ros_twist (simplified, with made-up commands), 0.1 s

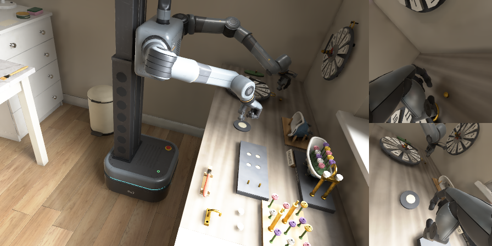R 543 -224 878, 0 -1 -100, 71 70 0, 11, tips 17 27 108, 26 65 109, 6 44 74, -13 40 67. L 759 267 831, 0 -1 -100, -52 -86 1, 10, tips 17 -28 107, 26 -65 108, 6 -44 75, -13 -40 67. Base. Camera 391 -1237 1530, -10 79 -60, 96 23 15

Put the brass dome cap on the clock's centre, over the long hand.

right_twist: {linear: {x: 0.000, y: 0.000, z: 0.000}, angular: {x: 0.00, y: 0.00, z: 0.00}}
right_gripper: {position: 0.011}
right_thumb: {thumb_x: 0.000, thumb_y: 0.000, thumb_z: 0.000}
right_index: {index_x: 0.000, index_y: 0.000, index_z: 0.000}
right_middle: {middle_x: 0.000, middle_y: 0.000, middle_z: 0.000}
right_ring: {ring_x: 0.000, ring_y: 0.000, ring_z: 0.000}
left_twist: {linear: {x: 0.011, y: 0.001, z: -0.026}, angular: {x: 0.00, y: 0.00, z: 0.00}}
left_gripper: {position: 0.011}
left_thumb: {thumb_x: 0.000, thumb_y: 0.010, thumb_z: 0.005}
left_index: {index_x: -0.001, index_y: -0.014, index_z: 0.005}
left_middle: {middle_x: 0.000, middle_y: 0.000, middle_z: 0.000}
left_ring: {ring_x: 0.000, ring_y: 0.000, ring_z: 0.000}
cmd_vel: {linear: {x: 0.000, y: 0.000}, angular: {z: 0.00}}
